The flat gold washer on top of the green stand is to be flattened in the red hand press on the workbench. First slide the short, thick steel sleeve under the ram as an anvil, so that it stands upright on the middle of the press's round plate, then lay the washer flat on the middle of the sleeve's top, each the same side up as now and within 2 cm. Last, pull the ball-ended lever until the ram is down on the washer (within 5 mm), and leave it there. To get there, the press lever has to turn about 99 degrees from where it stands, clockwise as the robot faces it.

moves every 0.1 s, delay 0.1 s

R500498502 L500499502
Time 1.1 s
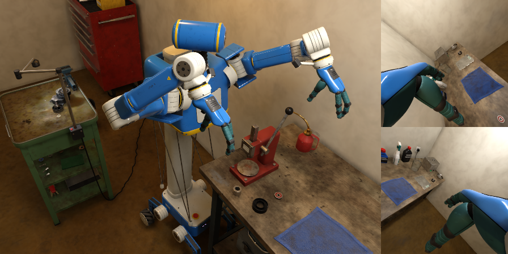C540 R516657427500600500564500423096t515488623i521606624m504606625e441662466 L612663473500600500436500577096t515512623i521394624m504394625e617655563

B500498502
B499494506
B497489512
B496483518
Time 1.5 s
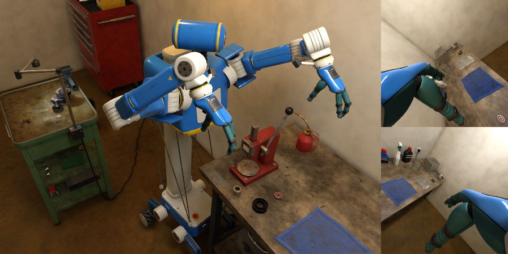C540 R518657426500600500565500424096t515488623i521606624m504606625e441662464 L613663474500600500435500576096t515512623i521394624m504394625e615655564

B495477524
B494472530
B492466537
B492461542
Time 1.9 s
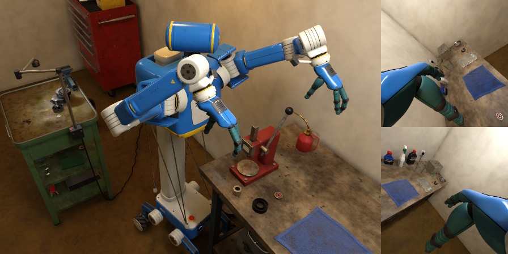C540 R521657423500600500571500430096t515488623i521606624m504606625e441662453 L611663479500600500429500570096t515512623i521394624m504394625e605655568

R497500499 L497498499 B491456547
B490453551
B489448557
B489443561
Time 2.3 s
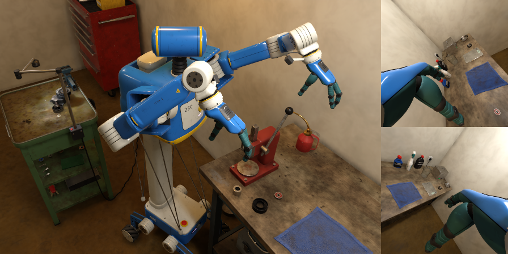C540 R527657417500600500581500442096t515488623i521606624m504606625e443662435 L608663487500600500419500558096t515512623i521394624m504394625e588655574

B489440564
B489436568
B488435570
B488432573
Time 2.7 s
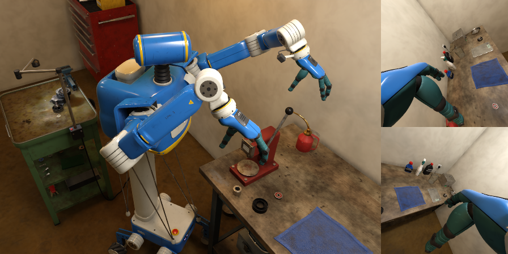C540 R534657412500600500590500457096t515488623i521606624m504606625e448662418 L602663494500600500410500543096t515512623i521394624m504394625e571655576

B488430575
B488428577
B487427579
B487427578
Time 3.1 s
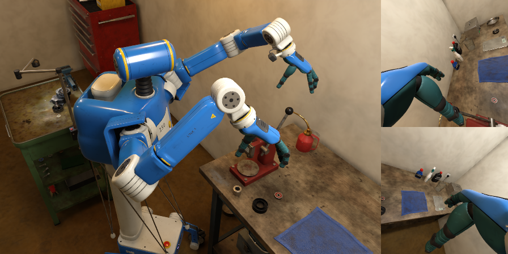C540 R548657407500600500598500481096t515488623i521606624m504606625e465662388 L592663503500600500402500519096t515512623i521394624m504394625e538655575

B487427579
B487428578
B488429576
B488428576
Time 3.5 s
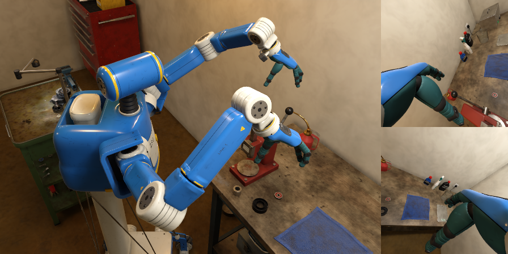C540 R560657405500600500600500505096t515488623i521606624m504606625e484662368 L581662509500600500400500495096t515512623i521394624m504394625e512655567

B488430575
B488434571
B488437568
B489439565
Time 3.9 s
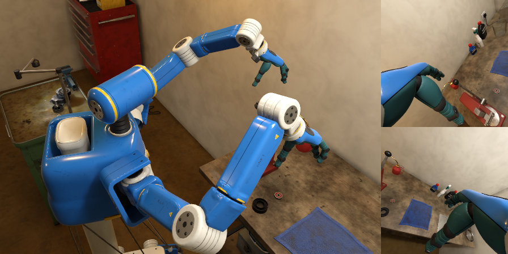C540 R573657405500600500596500526096t515488623i521606624m504606625e506662353 L570663512500600500404500474096t515512623i521394624m504394625e490655553

B489443562
B490447558
B490451554
B491456548
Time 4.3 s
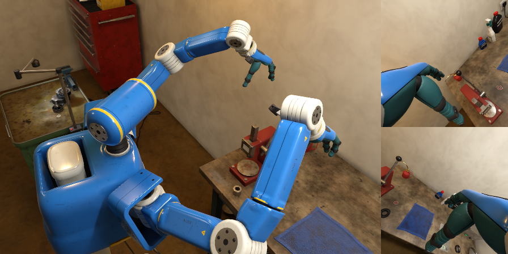C540 R582657409500600500590500543096t515488623i521606624m504606625e526662346 L561663513500600500410500457096t515512623i521394624m504394625e475655540

B492460543
B492464538
B493470532
B495476526
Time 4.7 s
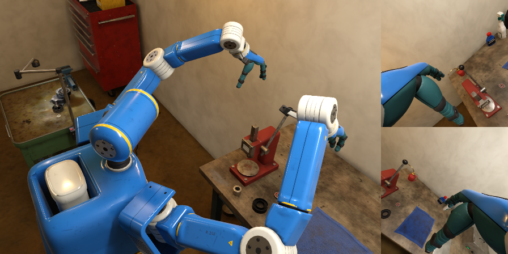C540 R588657412500600500585500553096t515488623i521606624m504606625e540662343 L555663513500600500415500447096t515512623i521394624m504394625e466655530

B496481521
B497486515
B498493508
hold
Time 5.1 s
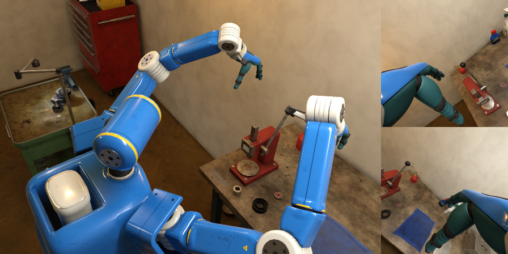C540 R591657413500600500582500557096t515488623i521606624m504606625e545662342 L553663513500600500418500443096t515512623i521394624m504394625e463655526

hold
L494507498499499499500t500497501i500503501m500504500
L493516493499498498500t500489501i500512501m500512500
L492528487499497497500t500489501m500512500
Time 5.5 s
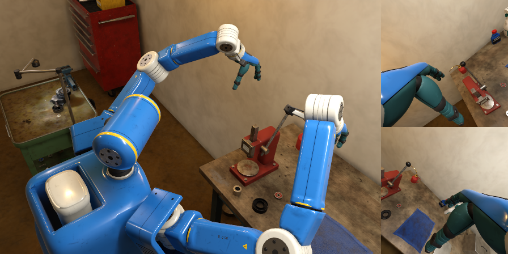C540 R590657414500600500582500557096t515488623i521606624m504606625e545662342 L551666512501600499419500442095t515509624i521399625m504398625e462657527

L491537483498496497500t500487500i500512500m500512500
L489545482497495496500t500489500i500510500m500512500
L488549482496494494500t500497500i500502500m500502500
L488551484496493493500t500484500i500511500m500506500e489522516
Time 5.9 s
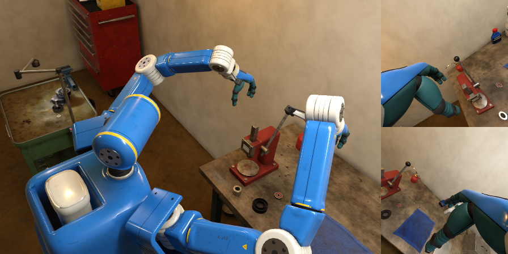C540 R591657413500600500582500557096t515488623i521606624m504606625e545662341 L548683505508600496423503436067t515495624i521412626m504412625e458665534

L488552485495492492500t500495500i500502500m500501500
L489552486494491491500t501480498i500511499m500508499
L490553487493490490500t500503500i500499500m500502500
L491554488493490490500
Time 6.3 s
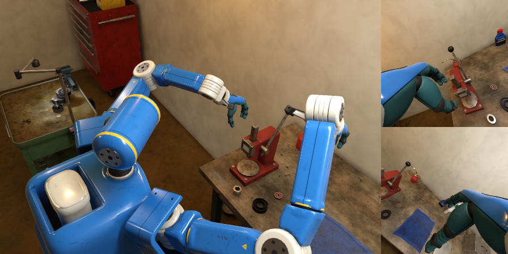C540 R590657414500600500582500557096t515488623i521606624m504606625e545662342 L545705499521597490432507427048t516481624i521420625m504417625e455675540

L492554489493489489500
L493554490493488488500e500533507
L494554492492488487500e500534505
L493554492492488487500
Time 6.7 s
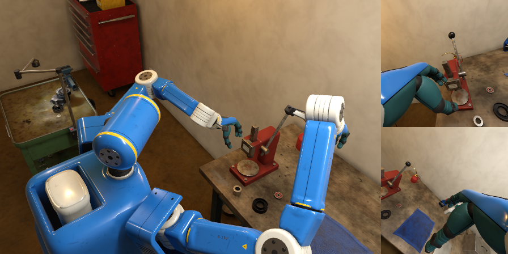C540 R590657414500600500582500557096t515488623i521606624m504606625e545662342 L543727495538591485446509416059t515490625i521416626m504415625e454689543

L493553492492488487500
L494554492492488487500
L494553492492488487500e503547495
L494554492492488487500e501550492
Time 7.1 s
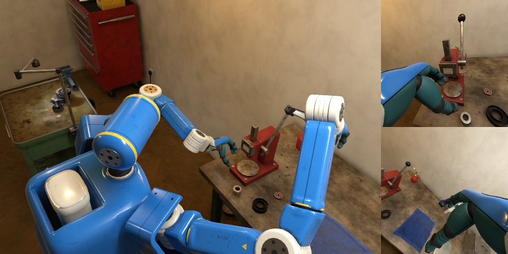C540 R590657414500600500582500557096t515488623i521606624m504606625e545662342 L542746492554583483460508409059t515490625i521416626m504415625e455703543

L494553491492488487500e500552488
L495551492493488488500e494562484
L495545493494489489500e488563481
L495536494495492491500e484556481
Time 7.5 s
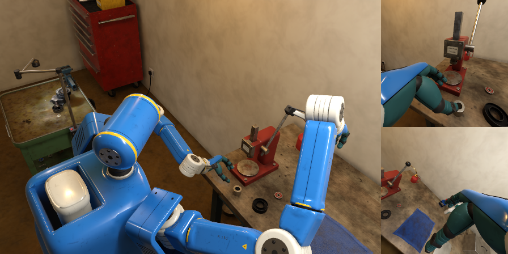C540 R590657414500600500582500557096t515488623i521606624m504606625e545662341 L541767488569570485477503403059t515490625i521416626m504415625e454724538

L496524496497494493500e485540485
L497512498498497496500e491523490
hold
hold
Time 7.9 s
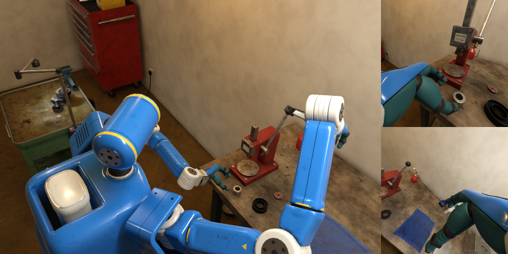C540 R590657414500600500582500557096t515488623i521606624m504606625e545662342 L540776487576564487484500401059t515490625i521416626m504415625e449742532

hold
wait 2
L498498501
L498497501
hold
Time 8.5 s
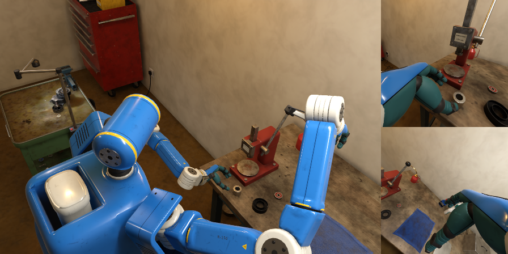C540 R590657414500600500582500557096t515488623i521606624m504606625e545662342 L540776487576564487484500401059t515490625i521416626m504415625e448742532

hold
L498499500
hold
L501502500t500499500i500501500m500501500
L507507499t500491499i500506499m500503499e500512491
L515513497t500498500i500501500m500501500e499523483
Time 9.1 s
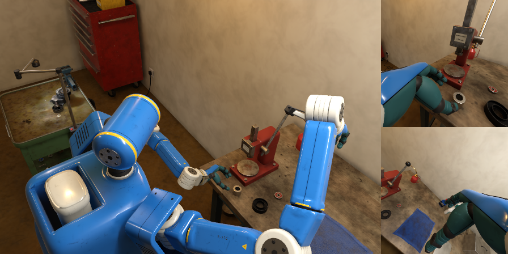C540 R590657414500600500582500557096t515488623i521606624m504606625e545662342 L541776487576564487484500401059t515490625i521416626m504416625e448742532

L521519496t501488499i500508500m500505500e501528477
L521520496501500500500t500501500i500500501m500502500e506521479
L518517497i500501500m500502500e509511485
L512511498i500498500e509504491
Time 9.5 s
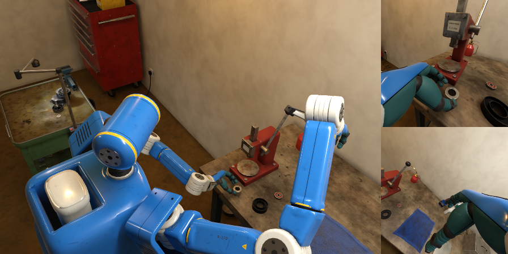C540 R590657414500600500582500557096t515488623i521606624m504606625e545662342 L550785485575565488484500401048t515484624i521421626m504420625e450752523

L505505499
hold
hold
Lt500495500i500505500m500504500
Lm500505500
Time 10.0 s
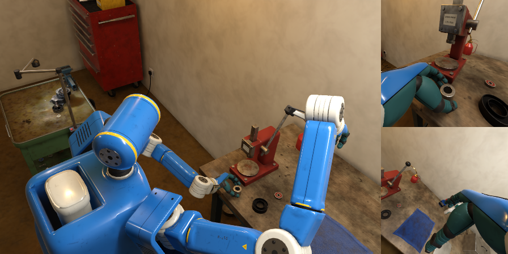C540 R590657414500600500582500557096t515488623i521606624m504606625e545662342 L551787485576564488484501401050t515486624i521421626m504420625e451752522

Lt500495500i500505500
Lt500496500i500506500m500505500
Lt500496500i500506500m500505500
Li500506500
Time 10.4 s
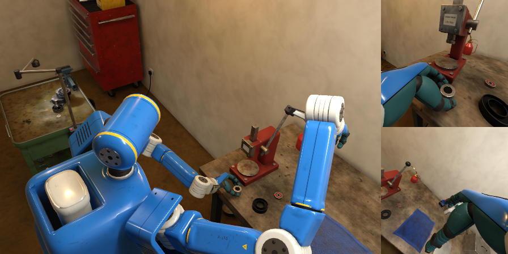C540 R590657414500600500582500557096t515488623i521606624m504606625e545662342 L551787485576564488484500401039t515481624i521427626m504426625e451752522

Lt500496500i500507500m500505500
Lt500501500i500502499m500505500
Li500501499
Lt500495499i500506499m500500499
Lt501483497i500512498m500502499
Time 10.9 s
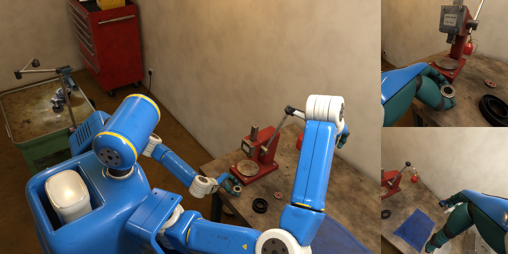C540 R590657414500600500582500557096t515488623i521606624m504606625e545662342 L551787485576564488484500401035t515481625i521431625m504431625e451752523

Lt502474493i499517495m500505498
Lt502472492i499518494m500507498
Li499519494m500508498
hold
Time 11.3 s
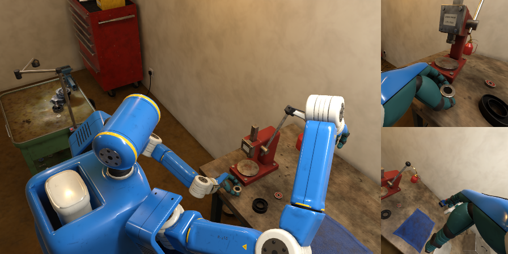C540 R590657414500600500582500557096t515488623i521606624m504606625e545662342 L551787485576564488484500401031t515478624i521432626m504431625e451752522

hold
hold
L497491501
L494482502
L491470505500499500500
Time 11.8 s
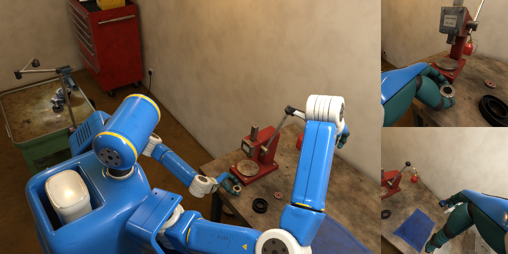C540 R591657414500600500582500557096t515488623i521606624m504606625e545662342 L551784485575565488484500401031t514478624i522433626m504431625e451751523

L488463509e497486513
L486462520500499500500e492482519
L485466531500498499500e485480523
L486477541500497499500e477482523
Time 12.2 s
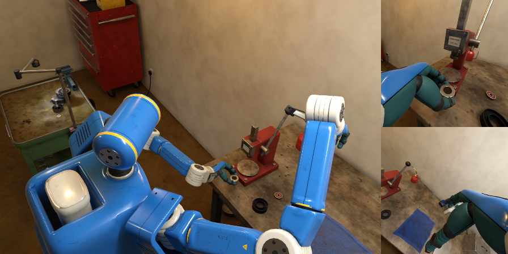C540 R590657413500600500582500557096t515488623i521606624m504606625e545662342 L546770493576565489486500401031t514478624i522433626m504431625e447745531

L487487546500497500500t505474493m500508497e473483521
L489496545500497500500e473486518
L490499541500497500500e476487514
L493499532e482490510
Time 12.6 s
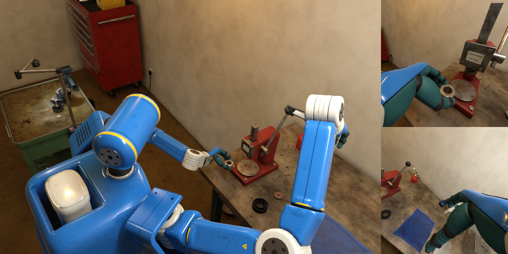C540 R590657414500600500582500557096t515488623i521606624m504606625e545662342 L542768511576565492490500401031t516478624i522433626m504431625e436739538

L494499521500498500500e488493506
L496499510
L498498504
hold
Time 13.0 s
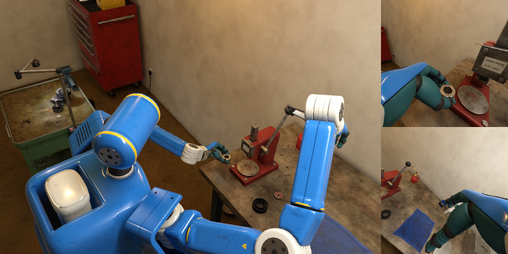C540 R590657414500600500582500557096t515488623i521606624m504606625e545662341 L541768516576565494492500400031t516478624i522433626m504431625e433737540

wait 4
L498498498
hold
hold
L499498500
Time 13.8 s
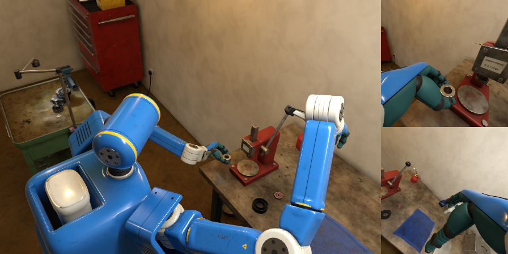C540 R590657414500600500582500557096t515488623i521606624m504606625e545662341 L541768516576565494492500400031t516478624i522433626m504431625e433737540

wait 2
Le497509496
Le492525487
Le488539478
Le488543471
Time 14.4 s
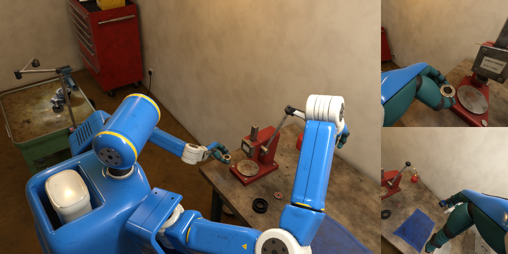C540 R591657414500600500582500557096t515488623i521606624m504606625e545662341 L541768516576565494491500400031t516478624i522433626m504431625e431746535

Le489543467
L499498499e492541463
L499499499500500499500e494539460
Le496536456
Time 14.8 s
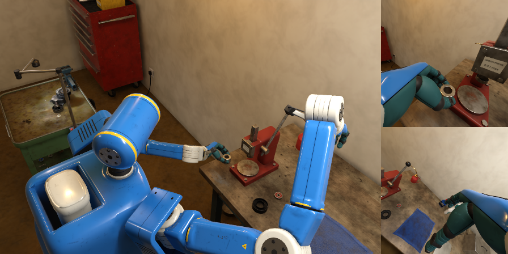C540 R590657414500600500582500557096t515488623i521606624m504606625e545662341 L541768516576565493491500400031t516478624i522433626m504431625e428758525

Le499534452
Le502530449
Le503522458
L498498500
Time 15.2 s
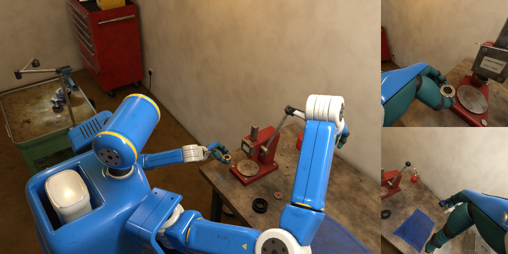C540 R590657414500600500582500557096t515488623i521606624m504606625e545662342 L541768516576564493491500400031t516478624i522433626m504431625e427774502

hold
hold
hold
L506500499
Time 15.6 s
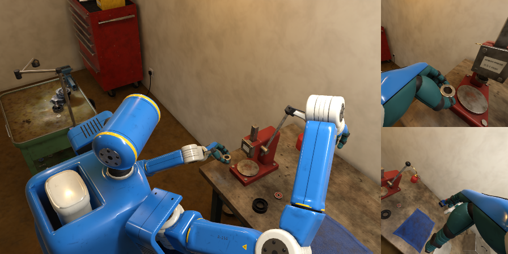C540 R591657414500600500582500557096t515488623i521606624m504606625e545662342 L541768516576564494491500400031t516478624i522433626m504431625e427775501

L514502499
L524503498t503473492
L530505498
L533506497
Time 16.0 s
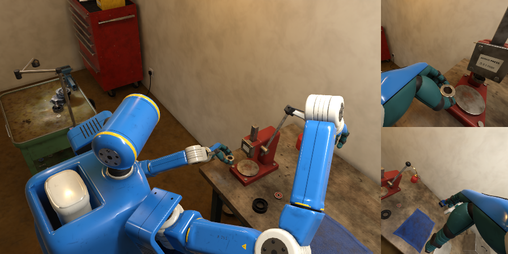C540 R590657414500600500582500557096t515488623i521606624m504606625e545662342 L548770516576564493491500400031t516478624i522433626m504431625e434774499

L533506498e529492500
L532505498500501500500e527487510
L529505498e525486511
L520507499e518491505
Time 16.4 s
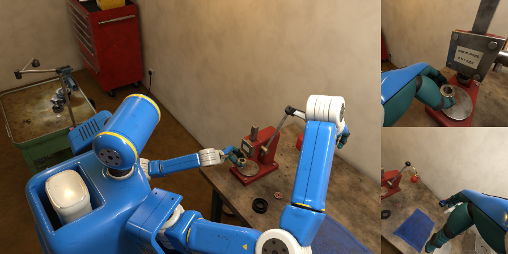C540 R591657414500600500582500557096t515488623i521606624m504606625e545662342 L562773514576565493491500400031t515478624i522433626m504431625e446769501

L511508499e510496499
L503505500
hold
hold
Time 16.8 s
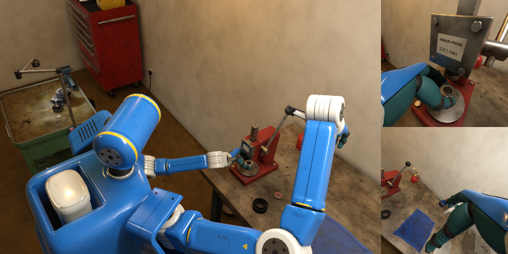C540 R590657414500600500582500557096t515488623i521606624m504606625e545662341 L567776514576564493491500400031t516478624i522433626m504431625e448768501

hold
hold
L499500501t501486497i499510497m501504499
Lt499500500i500500501m500500501
Lt500502500i500498500m500498500
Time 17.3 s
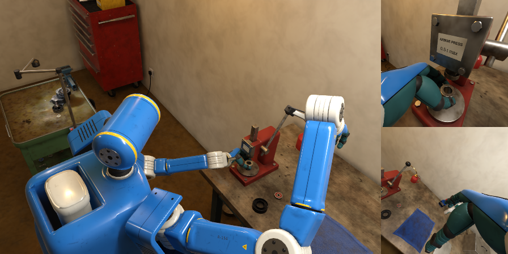C540 R590657414500600500582500557096t515488623i521606624m504606625e545662342 L567776514576564493491500400033t515480625i522432626m504431625e448768501

Lt500504500i500496500m499496500
Lt500509500i500487499m500489500
Lt500510500i500487499
Lt500505500i500491499
Li499498500
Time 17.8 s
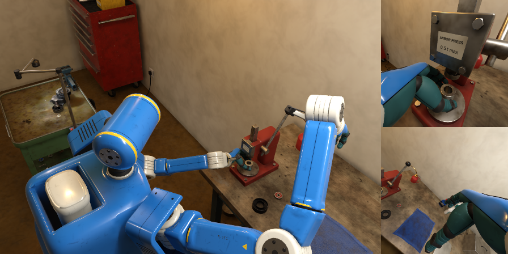C540 R591657414500600500582500557096t515488623i521606624m504606625e545662342 L567776514576565493491500400053t515488625i522420625m504421625e448769501

Lt500498500
hold
L494497500
L485496501
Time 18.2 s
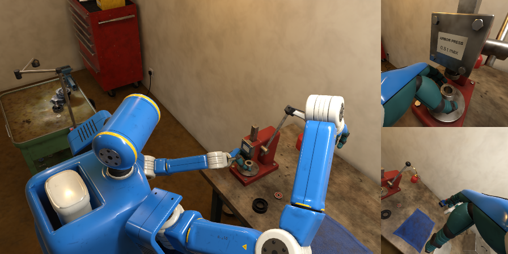C540 R590657414500600500582500557096t515488623i521606624m504606625e545662342 L567776514576565493491500400053t515487624i521419626m504420625e448769501

L473495504
L461493507500500502500
L454492514501500506500e469503515
L452493523501500511500e472497522
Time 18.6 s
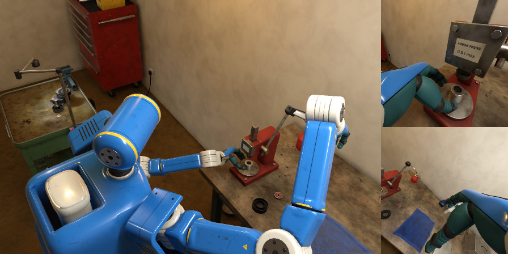C540 R591657414500600500582500557096t515488623i521606624m504606625e545662342 L556774516575566493491500400052t515487625i521419626m504420625e437771504

L454494531501500515500e477491525
L456495535501500518500e482487526
L458496536501500519500e485485526
L459496536502500519500e486484526
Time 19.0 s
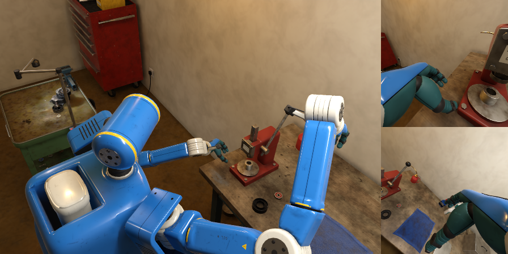C540 R590657414500600500582500557096t515488623i521606624m504606625e545662342 L537773529559580494491500400052t515487625i521419626m504420625e428767514

L457496535502501519500e483483525
L455497533502502518500e479484522
L453499530501503516500e472485519
L451501526501504513500e465486515
